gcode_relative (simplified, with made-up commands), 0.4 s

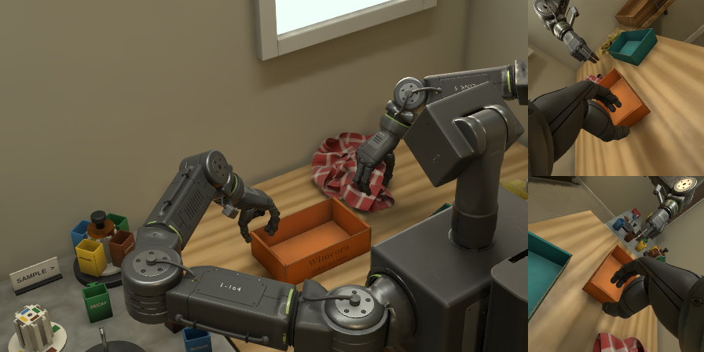R 480 -176 139, 0 0 -100, 4 100 0, 34, tips 12 16 104, 20 63 105, 6 63 105, -8 34 55, -18 33 49. L 496 103 139, 0 1 -100, 5 100 1, 34, tips 12 -16 104, 20 -62 105, 5 -63 105, -9 -34 55, -18 -33 49. Base. Camera -640 781 1186, 70 -43 -57, -55 -83 -5

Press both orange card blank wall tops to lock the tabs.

T1 G91 G1 X-1.5 Y-2.3 Z2.0 A0.0 B0.0 C0.0 S35.8
T2 G91 G1 X-1.4 Y3.6 Z2.2 A0.0 B0.0 C0.0 S35.3
T2 M100 (little) -0.5 0.1 1.1
